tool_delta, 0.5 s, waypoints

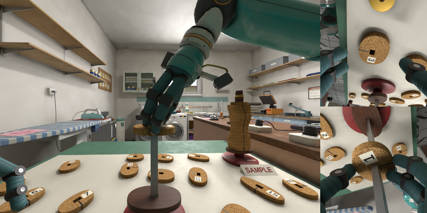R -5 30 223, -45 89 5, -28 -9 -95, 44, tips 0 -32 145, 12 33 147, -12 24 145. L -237 161 154, 46 89 1, -20 9 98, 69, tips 0 44 145, 12 -42 146, -12 -42 147. Base. Head -1 0. Camera 233, 0 0 100, 100 0 0

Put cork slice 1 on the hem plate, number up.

R535495568500500500485t500509498i500489498m500500500 L500500500500500500501t500500500i500500500m500500500 B500500500 E500500
